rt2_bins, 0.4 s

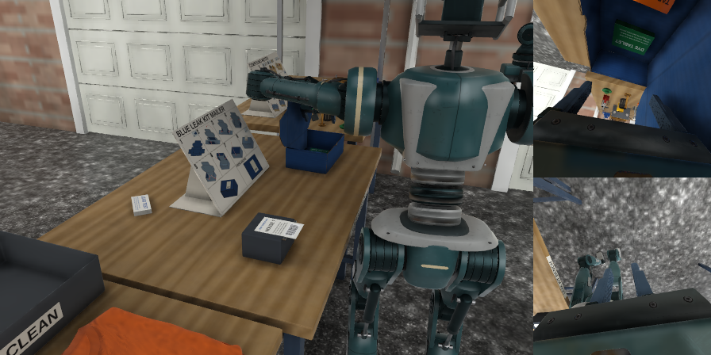R 311 -258 320, 0 0 -100, 0 -100 0, 33. L 580 352 163, 63 -14 -77, 17 98 -4, 102. Base. Camera -1085 236 666, 89 18 -42, 20 -98 -1

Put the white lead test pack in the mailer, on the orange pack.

0 128 128 128 128 128 128 179 113 134 205 113 135 155 19 128 128 128
